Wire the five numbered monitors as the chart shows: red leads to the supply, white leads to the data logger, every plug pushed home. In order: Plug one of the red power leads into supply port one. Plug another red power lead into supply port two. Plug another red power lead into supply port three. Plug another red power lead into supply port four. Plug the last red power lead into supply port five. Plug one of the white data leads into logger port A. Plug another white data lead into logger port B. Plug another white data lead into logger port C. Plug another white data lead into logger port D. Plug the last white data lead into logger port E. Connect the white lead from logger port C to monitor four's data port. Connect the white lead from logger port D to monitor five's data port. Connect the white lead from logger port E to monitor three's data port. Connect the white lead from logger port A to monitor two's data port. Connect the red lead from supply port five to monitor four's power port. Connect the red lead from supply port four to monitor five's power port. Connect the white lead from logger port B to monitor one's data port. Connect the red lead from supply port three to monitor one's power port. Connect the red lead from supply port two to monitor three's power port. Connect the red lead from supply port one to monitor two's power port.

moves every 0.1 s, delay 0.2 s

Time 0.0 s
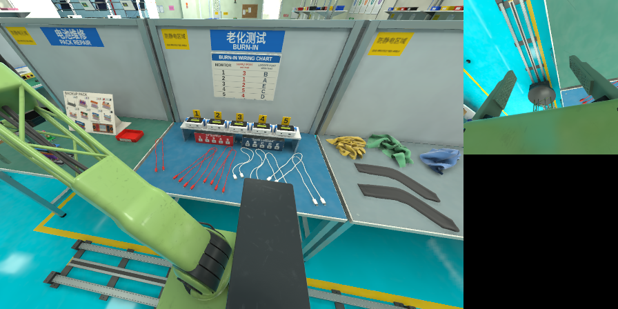C543 R268617379500600500517500599104e367515334 E420543

hold
R500498500
R500493500e500493500
R500486500e500485500
R500479500e500480500
R500476500e501479499
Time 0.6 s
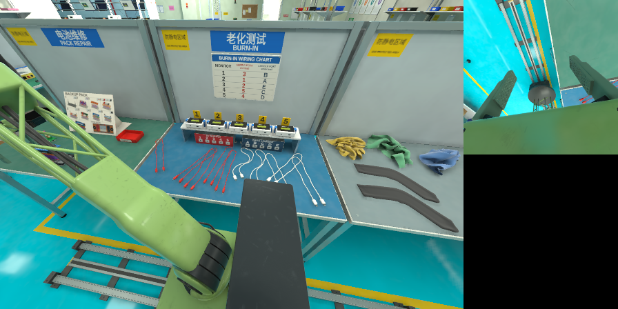C543 R268617379500600500517500599104e367516334 E420543

R500476500e501479499
R500479500e500480500
R500481500e500480500
R500481500e500480500
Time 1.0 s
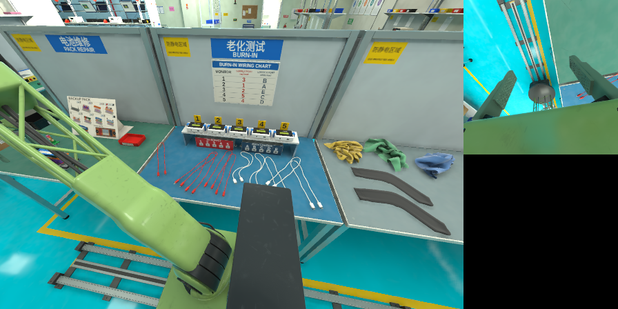C543 R268615379500600500517500599104e367516334 E420543

R500479500e500480500
R500480500e500480500
R500480500e500480500
R500481500e500480500
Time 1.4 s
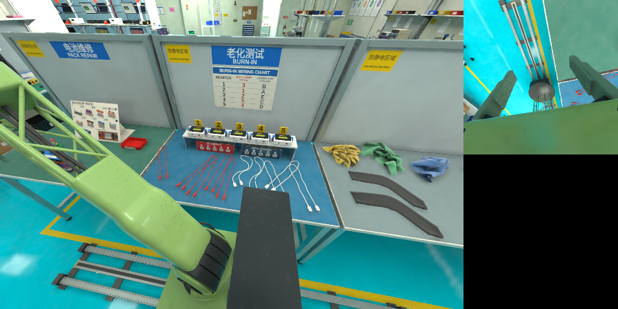C543 R268615379500600500517500599104e367516334 E420543

R500481500e500480500
R500482500e499481500
R500486500e498482500
R500493500e499489500
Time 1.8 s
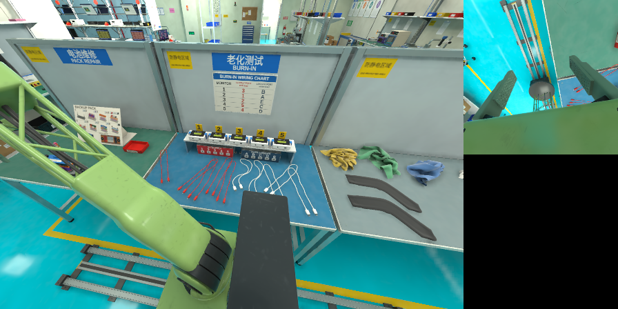C543 R268616379500600500517500599104e367516334 E420543

hold
hold
hold
hold
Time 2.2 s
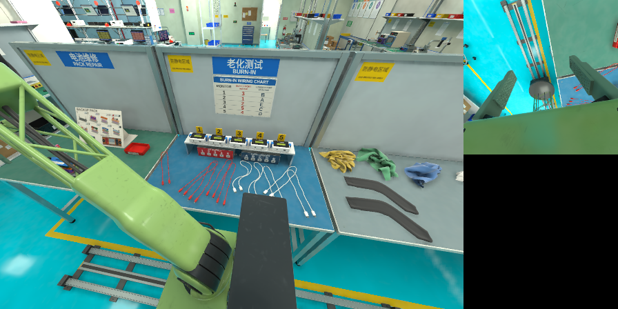C543 R268617379500600500517500599104e367515334 E420543

hold
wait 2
Re499497500
Re498495501
Re497494501
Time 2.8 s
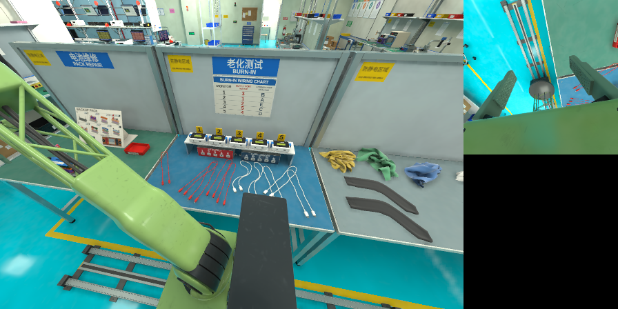C543 R268617379500600500517500599104e367515334 E420543

Re497494501
R499501500e497493501
Re497492501
Re496490501
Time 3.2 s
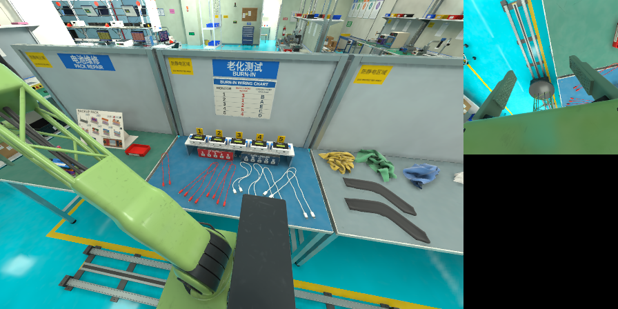C543 R268621379500600500517500599104e366517335 E420543

Re496489502
Re496489502
Re496489502
Re495487502
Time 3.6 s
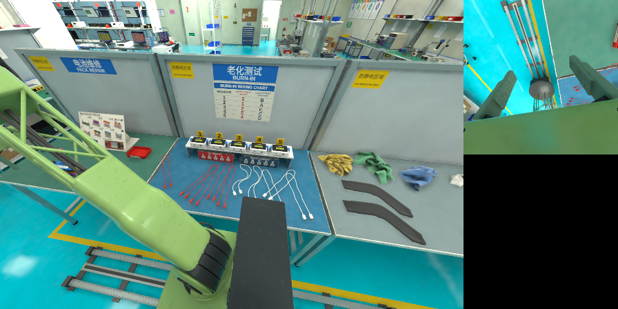C543 R268628379500600500517500599104e364519336 E420543

R500500500e495487502
Re495487502
Re494488503
Re494487503
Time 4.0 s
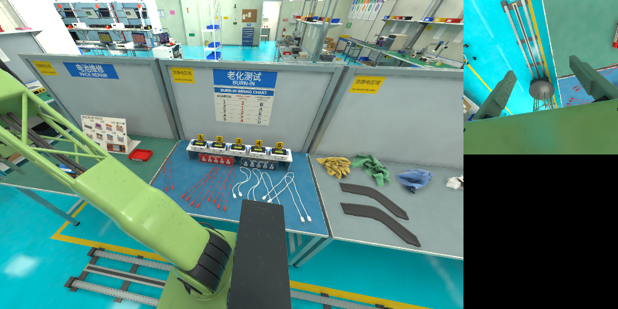C543 R268636379500600500517500599104e362522337 E420543

Re494487503
Re494487503
Re494488503
Re494488503
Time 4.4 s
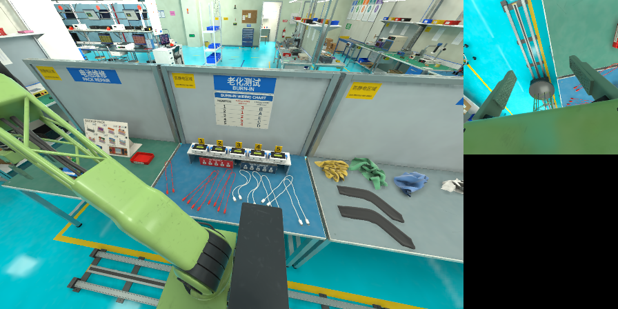C543 R268645379500600500517500599104e359525338 E420543

Re494488503
Re494488503
Re494489503
Re494489503
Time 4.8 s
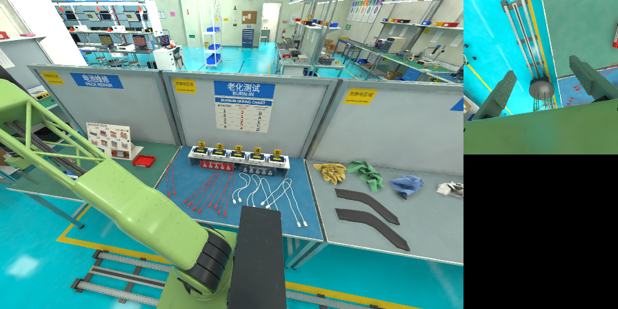C543 R268654379500600500517500599104e357529339 E420543

Re494489503
Re494489503
Re494489503
Re493489503
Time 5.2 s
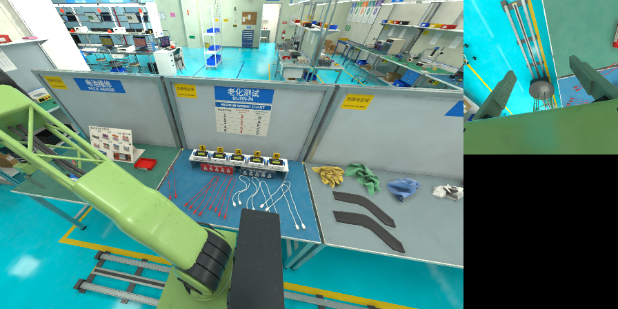C543 R268663379500600500517500599104e354533340 E420543

Re493489503
R500499500e494490503
Re495492502
Re496493502
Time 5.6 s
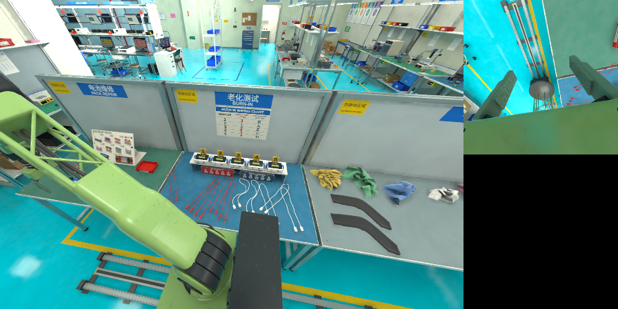C543 R268673379500600500517500599104e351538342 E420543

Re496494502
Re497495501
Re498496501
R500499500
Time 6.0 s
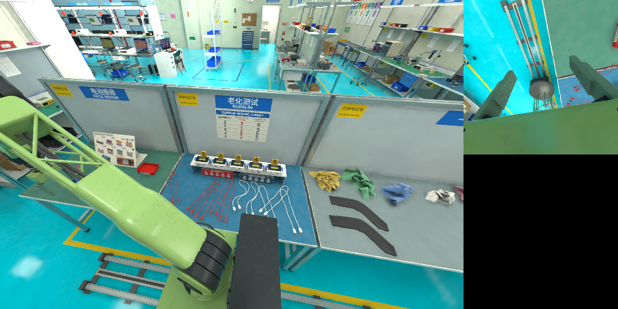C543 R268679379500600500517500599104e348541343 E420543

Re499497500
hold
hold
hold
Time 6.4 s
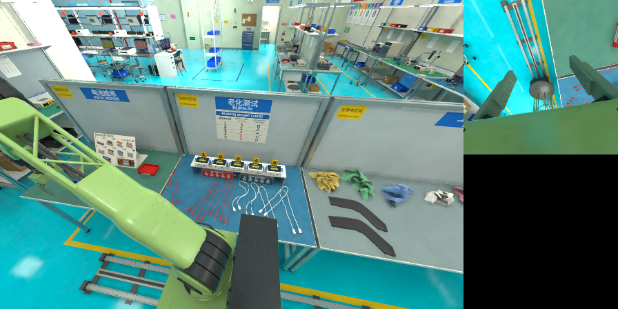C543 R268681379500600500517500599104e348542343 E420543

hold
R505499495500501500500
R510500490500502500500
R519499481500503500500
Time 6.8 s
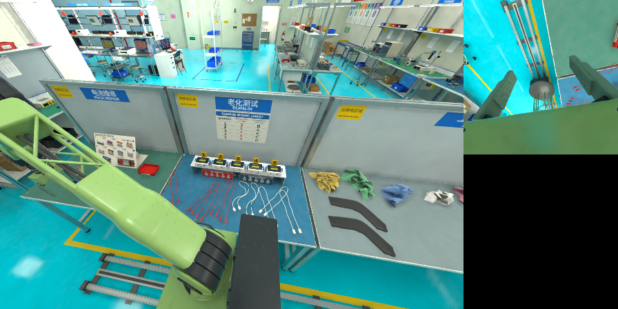C543 R268681379500600500517500598104e347542343 E420543

R528499473500505500500
R536498466500506500500
R540499461500507500500
R542500458500507500500
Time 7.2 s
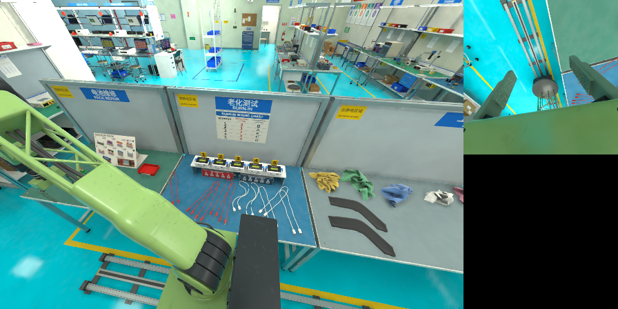C543 R278681369500600500523500597104e351535339 E420543

R543499458500507499500
R543499459499508499500
R542500459499508499500
R542499459500508499500
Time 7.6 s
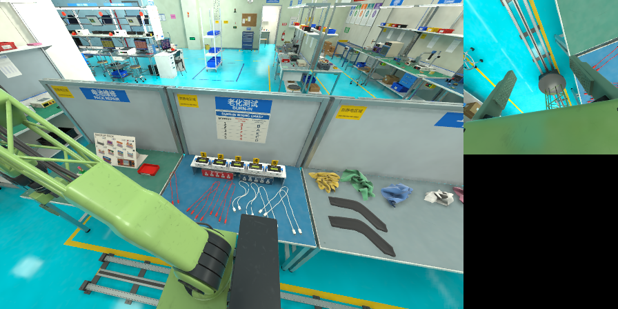C543 R297681351499600501534500594104e357523329 E420543

R543499458500507500500
R543500458499507500500
R542500459499507499500
R542500459500508499500
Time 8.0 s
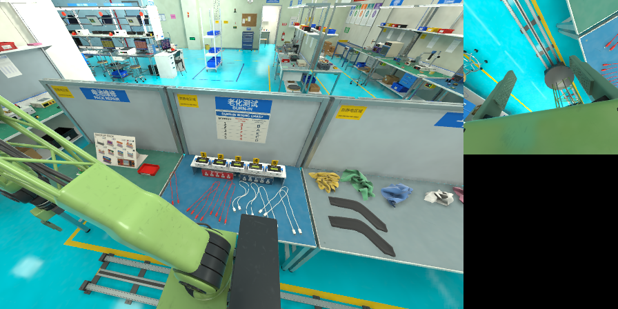C543 R316681332499600501545500589104e363514319 E420543

R541499459500508499500
R538499463499506499500
R533500468499505500500
R527500474500505500500
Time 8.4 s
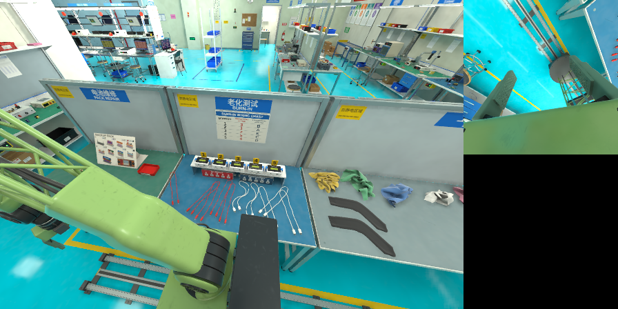C543 R334680314500600500555500583104e367507308 E420543

R521500479500504499500
R514500487
R508500493499501500500
R503500496500501500500
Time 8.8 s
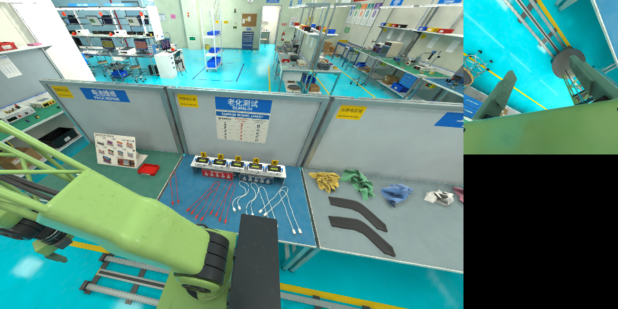C543 R345681303500600500561500579104e369504300 E420543

hold
hold
hold
hold
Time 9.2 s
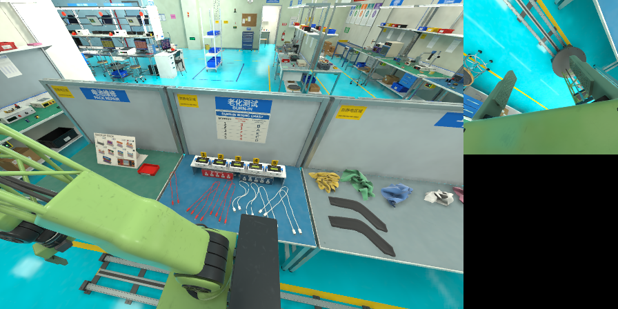C543 R347681302500600500561500579104e369504299 E420543

hold
B499500497
B496500490
B493500479
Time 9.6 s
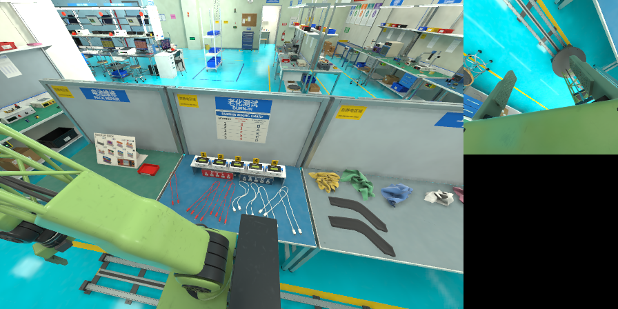C543 R347681302500600500561500579104e369504298 E420543

B489500468
B485499458
B481498449
B478498441
